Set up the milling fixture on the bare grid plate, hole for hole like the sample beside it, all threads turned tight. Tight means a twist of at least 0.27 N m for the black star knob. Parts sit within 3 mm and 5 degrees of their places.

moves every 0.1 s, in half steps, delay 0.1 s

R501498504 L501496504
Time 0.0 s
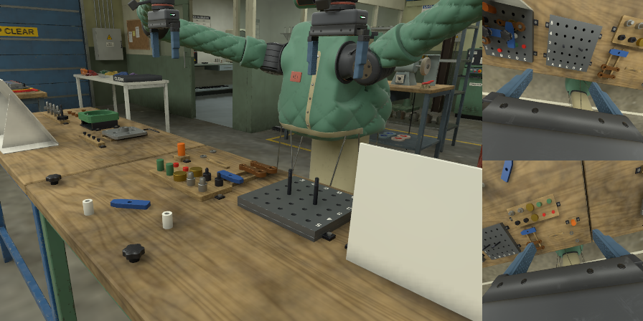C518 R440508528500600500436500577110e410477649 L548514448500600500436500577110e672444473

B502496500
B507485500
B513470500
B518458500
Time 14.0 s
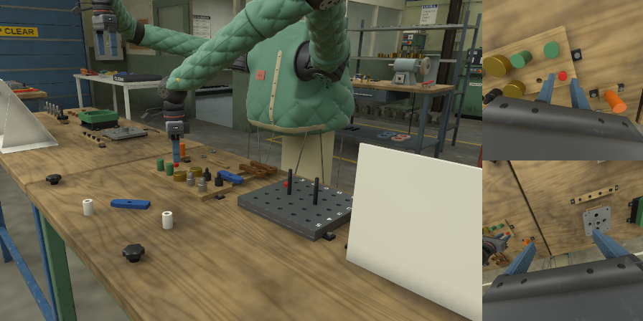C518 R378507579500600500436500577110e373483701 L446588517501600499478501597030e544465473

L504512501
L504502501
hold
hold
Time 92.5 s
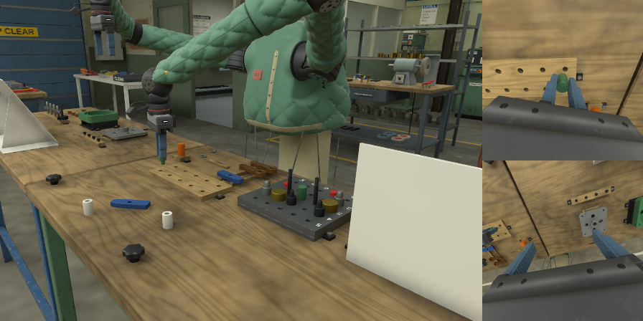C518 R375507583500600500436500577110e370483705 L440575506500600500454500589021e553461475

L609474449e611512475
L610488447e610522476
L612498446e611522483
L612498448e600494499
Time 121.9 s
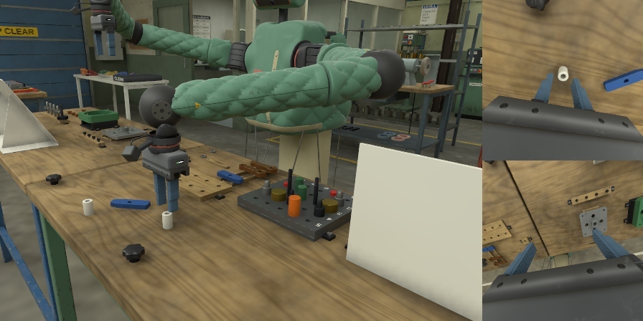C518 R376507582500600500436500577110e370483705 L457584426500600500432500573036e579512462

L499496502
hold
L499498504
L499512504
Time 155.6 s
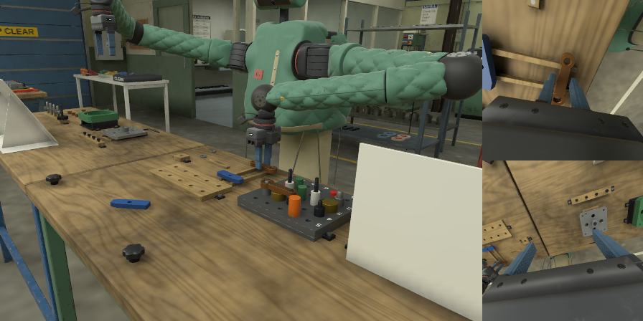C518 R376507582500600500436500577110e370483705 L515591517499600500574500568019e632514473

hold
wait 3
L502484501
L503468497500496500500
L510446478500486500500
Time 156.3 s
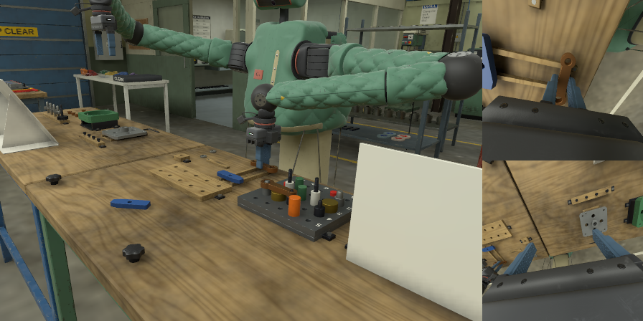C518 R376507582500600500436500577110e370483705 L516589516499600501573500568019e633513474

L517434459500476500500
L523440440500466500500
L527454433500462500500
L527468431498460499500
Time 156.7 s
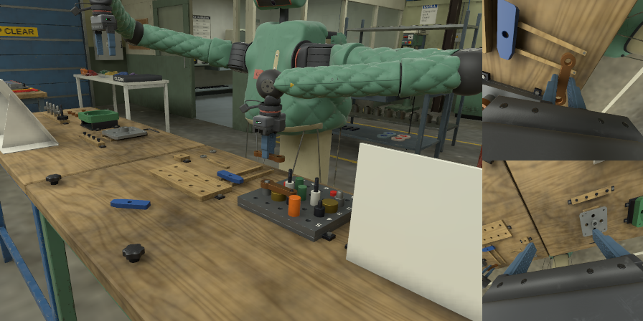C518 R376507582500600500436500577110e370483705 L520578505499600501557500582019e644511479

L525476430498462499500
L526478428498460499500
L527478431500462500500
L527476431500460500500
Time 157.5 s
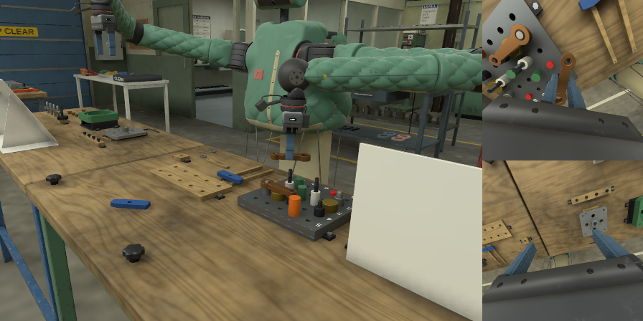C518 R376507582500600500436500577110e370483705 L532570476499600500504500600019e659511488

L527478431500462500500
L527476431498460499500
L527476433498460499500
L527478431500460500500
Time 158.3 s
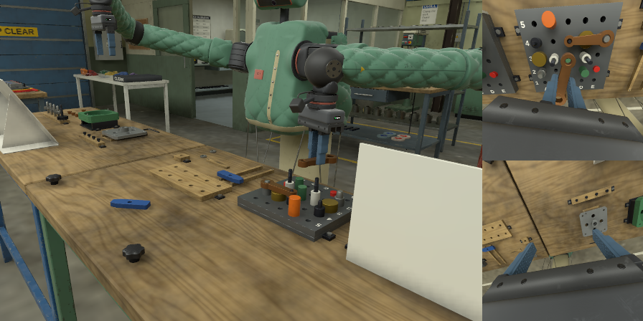C518 R376507582500600500436500577110e370483705 L544564447499600500449500586019e663511492

L526520437500464500500
L520540451498472499500
L513552468498480499500
L506546487
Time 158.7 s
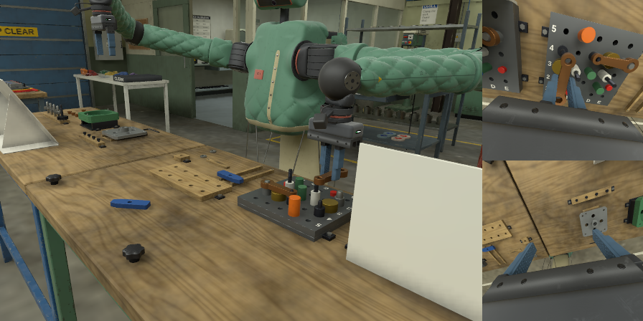C518 R376507582500600500436500577110e370483705 L548573436499600500433500574019e663511491

L503530497
L501510504
L501500504
hold
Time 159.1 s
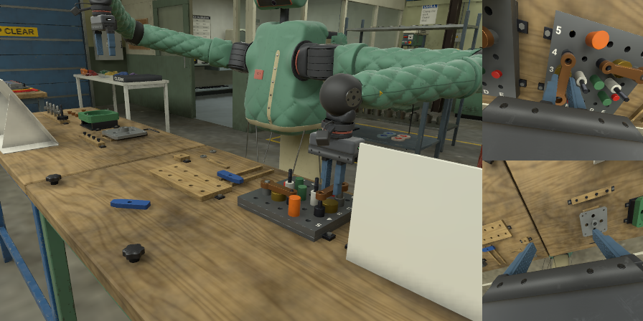C518 R376507582500600500436500577110e370483705 L549577435500600500432500573019e663511491

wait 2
L499498504
L499500504
L501502504
L501504502
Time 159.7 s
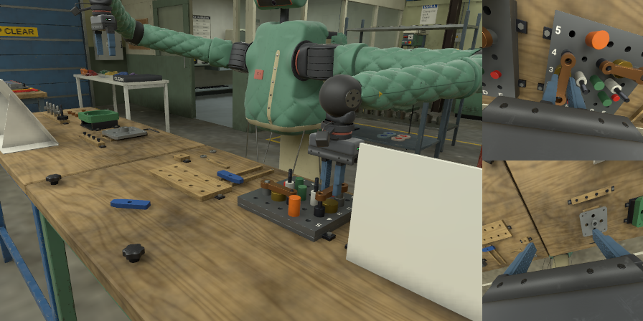C518 R376507582500600500436500577110e370483705 L549578435500600500432500573019e663511491

L501506502
L499508502
L499506504
L501506504
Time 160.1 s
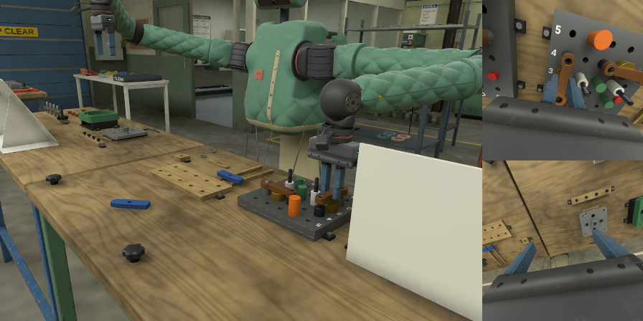C518 R376507582500600500436500577110e370483705 L549581435499600500432500573019e662512491

L501506502
L501506502
hold
hold
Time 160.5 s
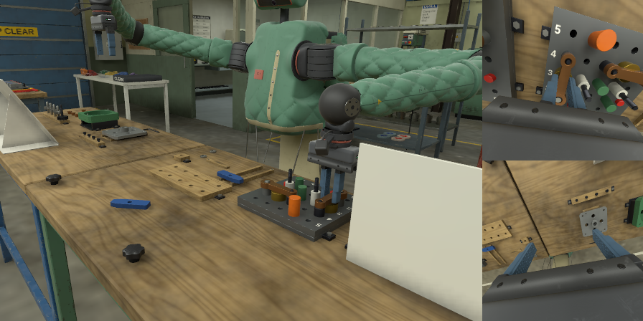C518 R376507582500600500436500577110e370483705 L549583435500600500432500573019e662512491

L499498504500500500510
L499498502500500500508
hold
hold
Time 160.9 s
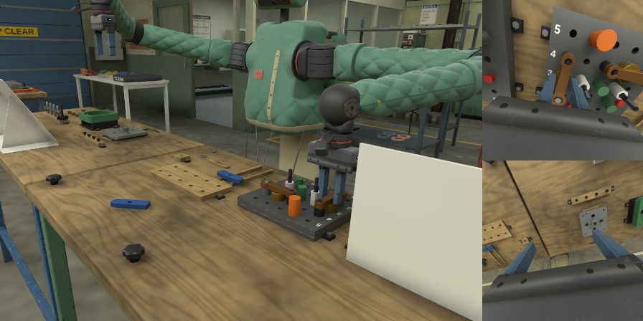C518 R376507582500600500436500577110e370483705 L549583435500600500432500573027e662512491

L501494504
L501482504
L501466504
L499442504
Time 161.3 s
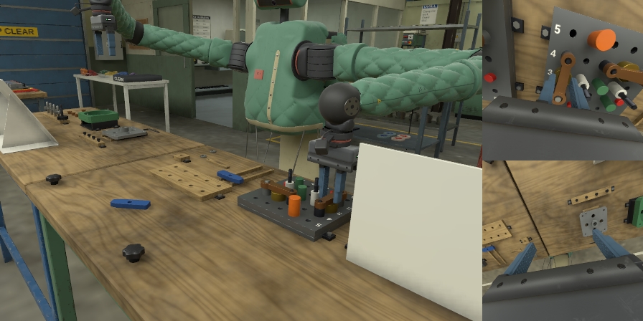C518 R376507582500600500436500577110e370483705 L549580435500600500432500573027e663511491

L493420504
L471422507500506500500
L445436512500512500515
L415462516500518500500
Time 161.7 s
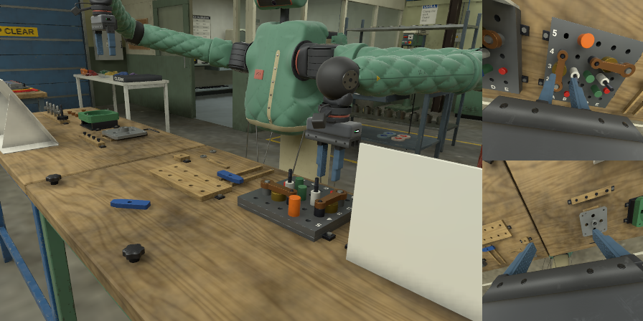C518 R376507582500600500436500577110e370483705 L543566436499600500435500576028e659511488

L397484519500522500500
L384498522500524500500
L385504524500524500500e395502444
L383506524500524500500e390502447
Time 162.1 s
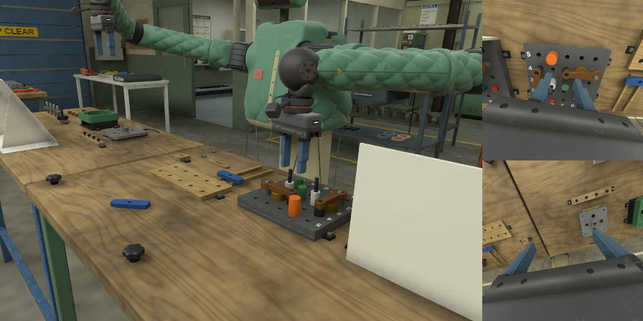C518 R376508582500600500436500577110e370483705 L521565439500600500448500585042e642512478

L387504525498524499500e389502453
L385506524498526499500e386504456
L383506524499526502500
L386508522499524502500
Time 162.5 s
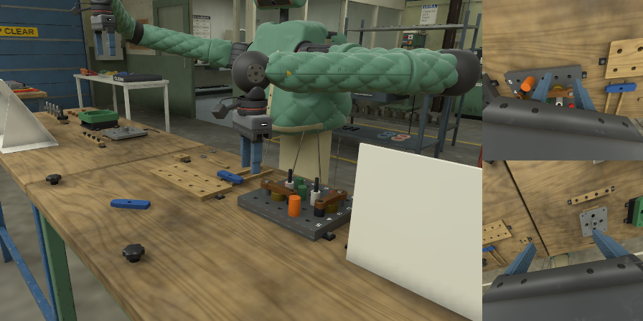C518 R376507582500600500436500577110e370483705 L497567443500600500464500593042e622512469

L386506522499524502500
L384506522500524500500
L384506522500524500500e370508481
L386506522498524501500e377506487
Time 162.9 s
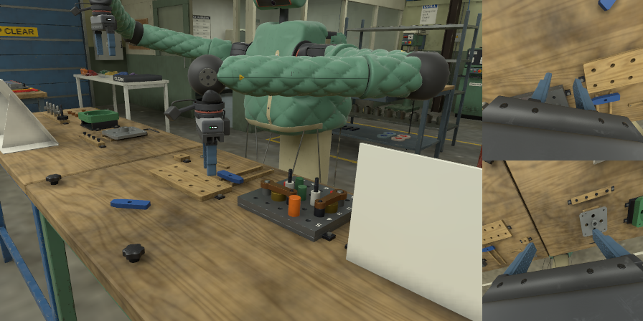C518 R376507582500600500436500577110e370483705 L473570446500600501480499598042e599513464

L385506524498524501500e374504492
L387506525499524502500e370510497
L385504524500524500500e368510503
L388514521500524500500e373510509
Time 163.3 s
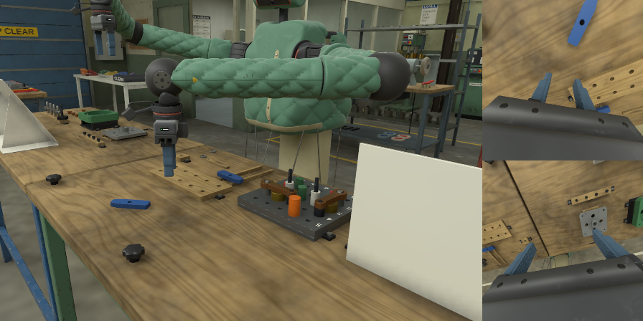C518 R376507582500600500436500577110e370482705 L449571450500600501498499600042e576513463

L392522522499524502500
L412534517498518501500
L438546514498512501500
L469544508499508502500
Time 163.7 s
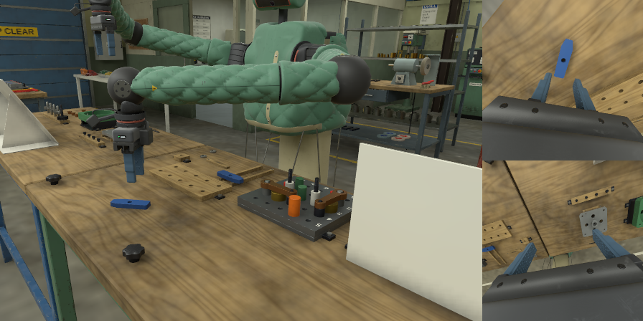C518 R375508582500600500436500577110e370483705 L431579452500600500511500599042e558517464

L489532503
L500516500
hold
hold
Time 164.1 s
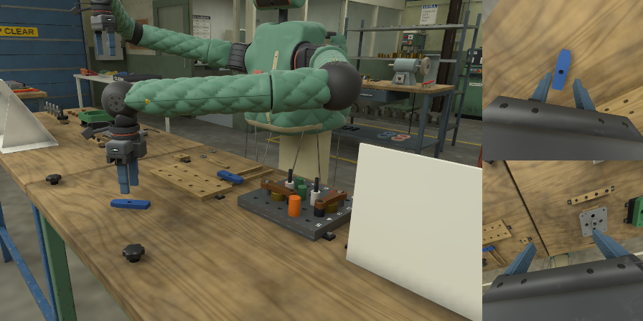C518 R376507582500600500436500577110e370483705 L429584453499600500513500599042e556519465

hold
L500506500
L500518500
L500534500
L500542500e473524507
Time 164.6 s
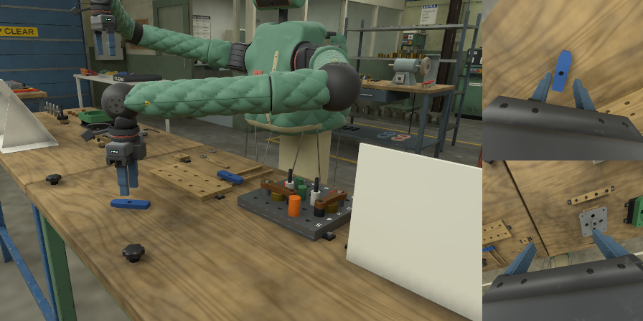C518 R376507582500600500436500577110e370483705 L428586453499600500513500599042e556521465

L500538500e473520507
L498524499500500500493e473514507
L500510500
L501504502
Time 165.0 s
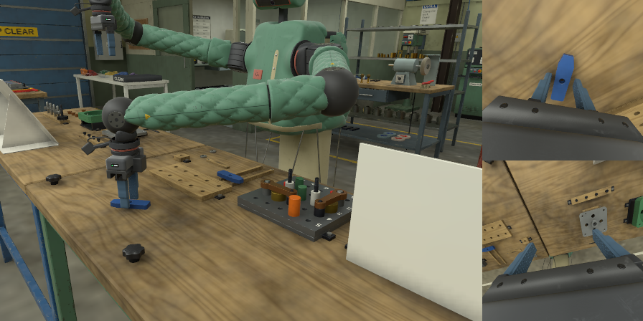C518 R376507582500600500436500577110e370483705 L428594452500600501513499599042e554523465

hold
L501498502500500500465
hold
hold
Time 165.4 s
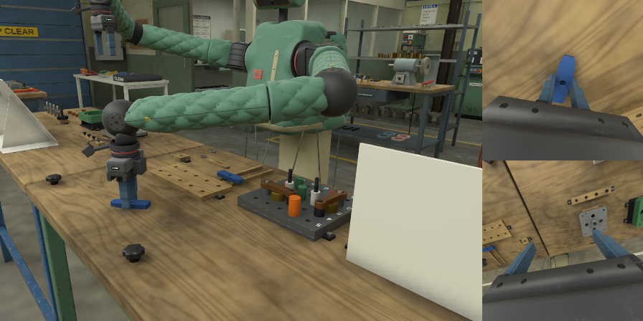C518 R376507582500600500436500577110e370483705 L428594452500600501513499599028e554523465

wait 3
L504482501
L508468500500498500500
L529446502498494501500
L555432503500488500500
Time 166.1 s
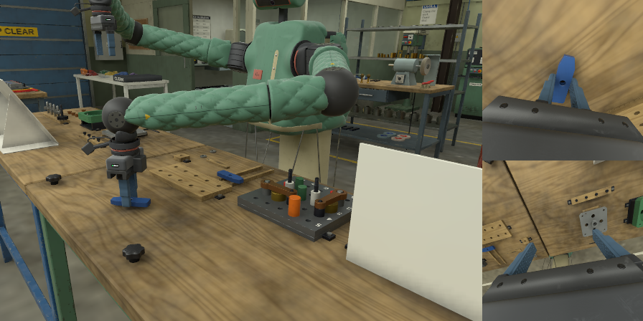C518 R376508582500600500436500577110e370483705 L429591452500600501512500599028e557521465

L584434503500480500500
L603448503500474500500e578480488
L609464503500472500500
L609468503502472501500
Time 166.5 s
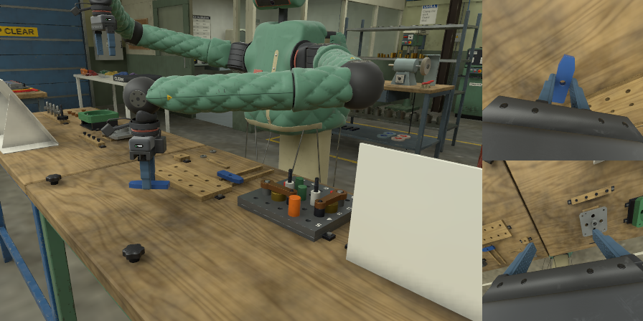C518 R376507582500600500436500577110e370483705 L446580453499600499497501600028e576516463

L613472504502472499500
L612472506502472499500
L615470505501472498500e592488507
L612470506501472498500
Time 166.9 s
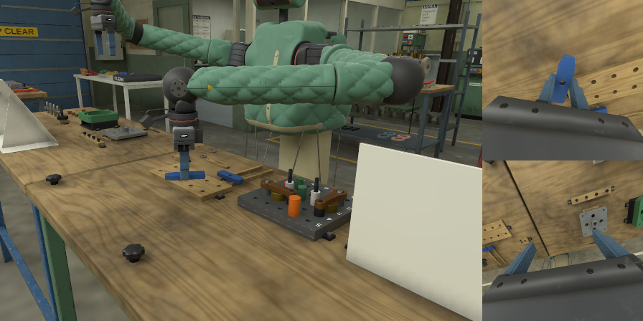C518 R376507582500600500436500577110e370483705 L469575454499600500478500597028e599514464

L613470504500472500500
L613470504500472500500
L612472506501472498500
L612470506502472499500
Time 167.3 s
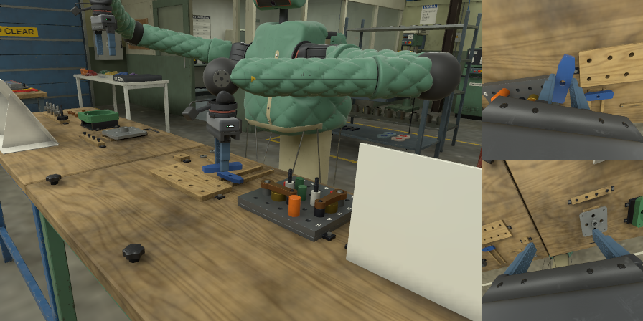C518 R376507582500600500436500577110e370483705 L491569455499600499459500591028e621513469

L612470506502470501500
L612470506500472500500
L609476505501474498500
L598482504501476498500
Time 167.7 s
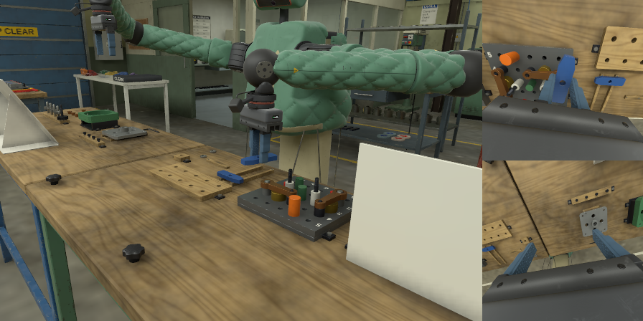C518 R376507582500600500436500577110e370483705 L514564457499600499442500582028e642512478

L576502504500480500500
L551522504500486500500
L526530503
L508524502
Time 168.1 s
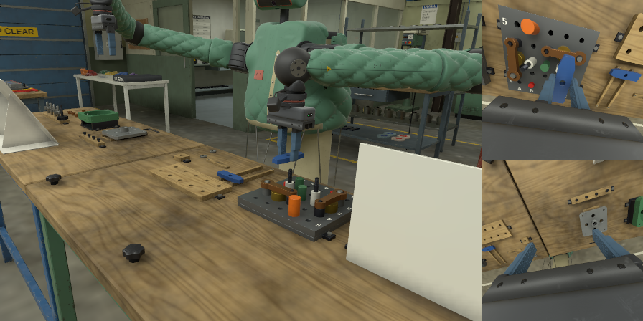C518 R376507582500600500436500577110e370483705 L528567457499600500432500574028e653512484

L499510502
hold
hold
L503494505
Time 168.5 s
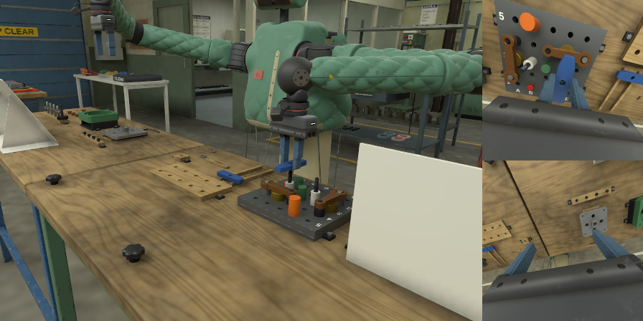C518 R376508582500600500436500577110e370483705 L528570457499600500432500574028e653512484

hold
hold
L499498502
L499500502
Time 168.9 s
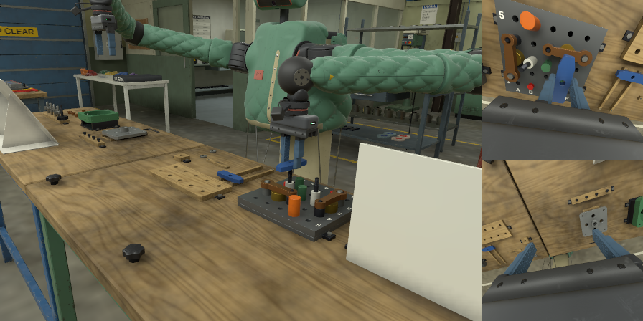C518 R376507582500600500436500577110e370483705 L528570457499600500432500574028e653512484

L499502502
L501504504
L501506504
L501508504
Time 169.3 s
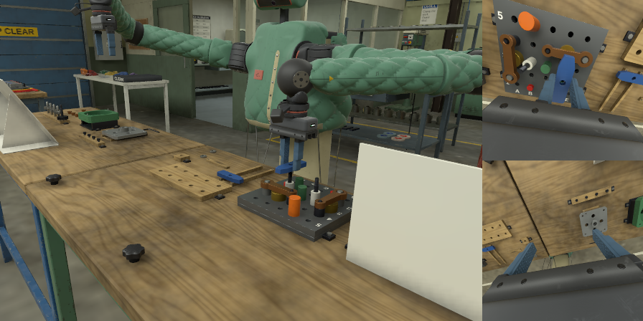C518 R376507582500600500436500577110e370483705 L528571457499600500432500574028e653512484

L499508502
L499506502
L501506502
L501508502
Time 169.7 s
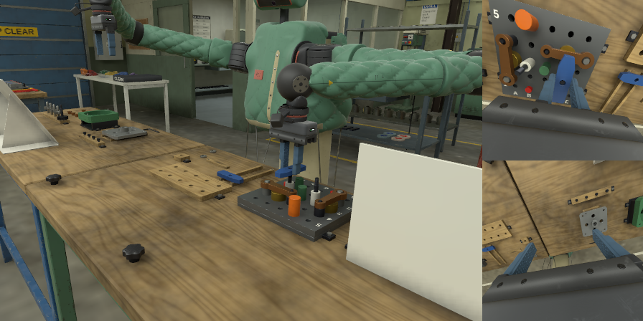C518 R376507582500600500436500577110e370483705 L528574457499600500432500574028e653512484

L501508502
L501506504
L501506504
L499508502
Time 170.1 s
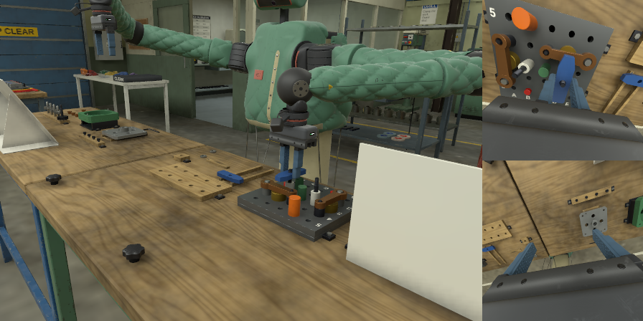C518 R376507582500600500436500577110e370483705 L528576457499600500432500574028e653513484

L499508502
L501506502
L501506504
hold
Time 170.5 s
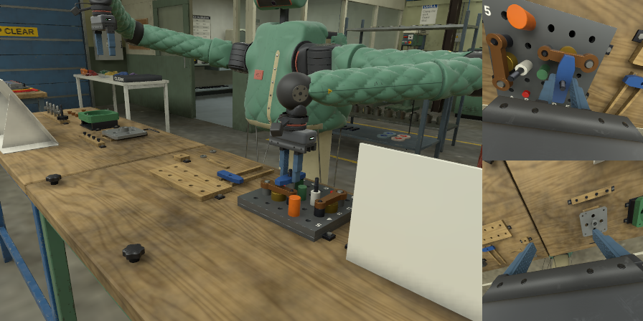C518 R376507582500600500436500577110e370483705 L528579457499600500432500574028e653513484

L499498502
hold
hold
L501498504500500500510
L501498504500500500506
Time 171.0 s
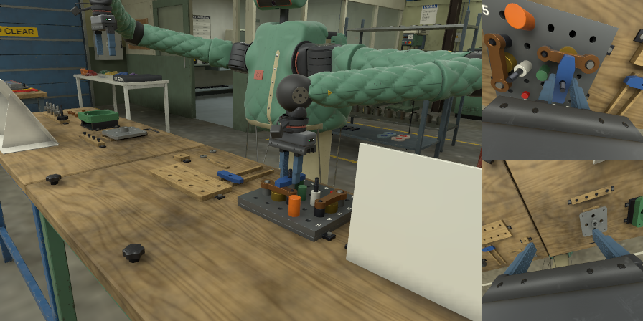C518 R376507582500600500436500577110e370483705 L528579457499600500432500574028e652513484

hold
L499486502
L499470502
L498448508500498500500
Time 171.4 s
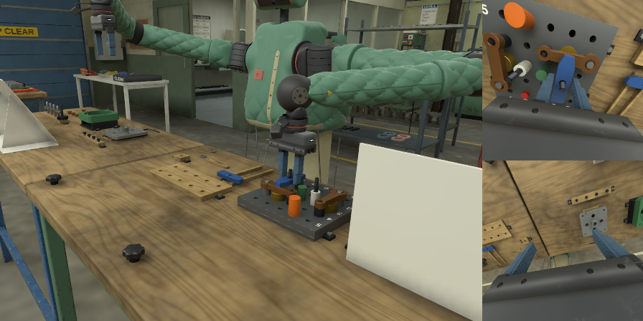C518 R376507582500600500436500577110e370483705 L528578457499600500432500574034e652513484

L496430515500498500505
L483432539500496500500e479490486
L471448569500492500500e467492478
L457470594498488499500e454496473
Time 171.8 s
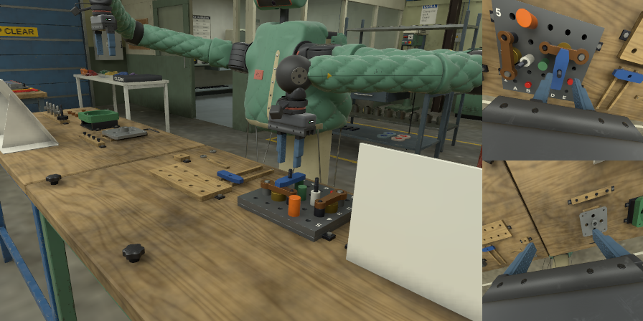C518 R376507582500600500436500577110e370483705 L526566462499600500431500572039e651511483

L452492605500486500500e446504469
L451502609500486500500e437504466
L451506611500486500500e429502464
L450506613500486500500
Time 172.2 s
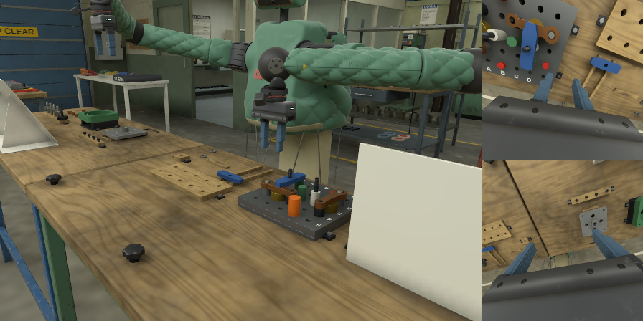C518 R376508582500600500436500577110e370483705 L516565483500600499424500565039e641511477

L451506611502486501500
L451508611502486501500
L451508611502486501500
Re498504491 L451506611500486500500e389504467
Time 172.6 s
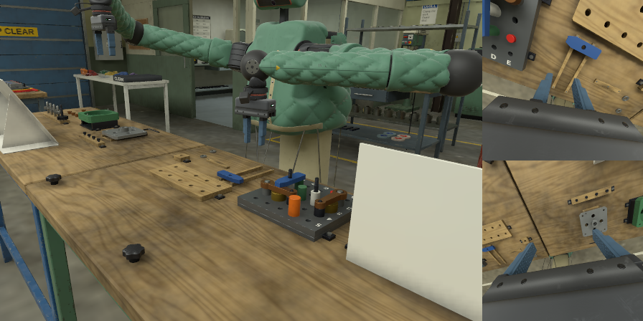C518 R376507582500600500436500577110e370483705 L505567505500600499418500557039e624513470

L451506611500486500500e384502468
L450506613500486500500e371504473
L451508611502488501500
L450508613502488501500
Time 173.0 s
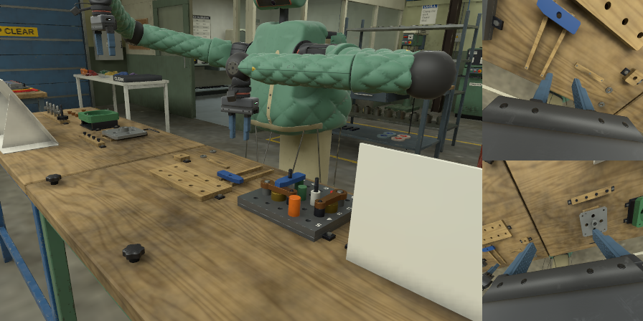C518 R376507582500600500436500577110e370483705 L494569526500600499412501548039e600513464

L450508613502486501500
L451506611500486500500e351510498
L451508609500486500500
L451512609500486500500
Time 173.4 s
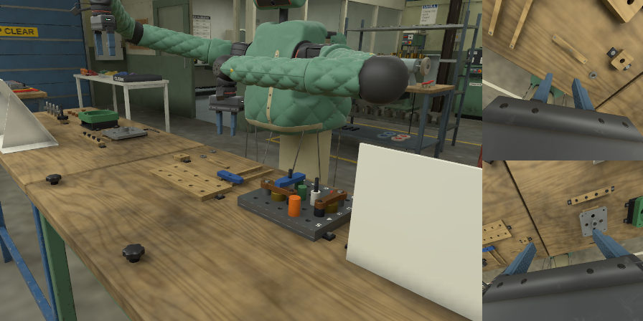C518 R376508582500600500436500577110e370483705 L483571549500600499408501540039e569515463

L454518606502486501500
L462534593501488502500
L470548571499492502500e408536526
L485548539500496500500
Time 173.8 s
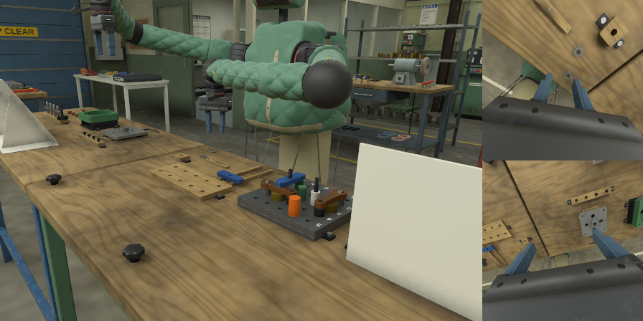C518 R375508583500600500436500577110e370483705 L473577569500600499405500531039e544521468

L495536517
L503520503
hold
hold
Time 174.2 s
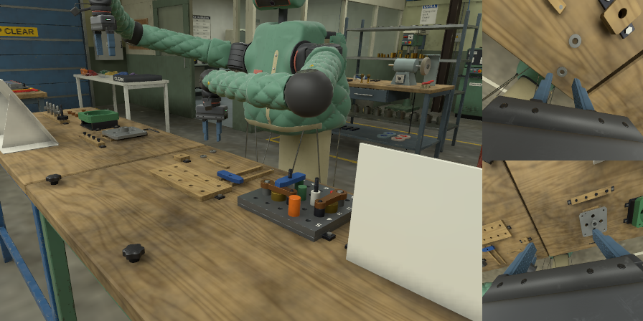C518 R376507582500600500436500577110e370483705 L471584572500600499405501530039e541525469

hold
hold
L502498501
hold
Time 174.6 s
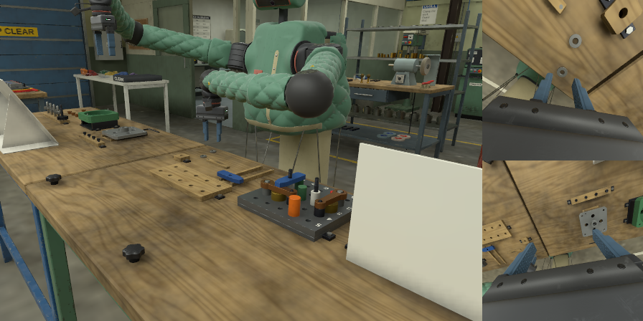C518 R375508583500600500436500577110e370483705 L471584572500600499405500530039e541525469

L504498499
hold
hold
hold
L502508501
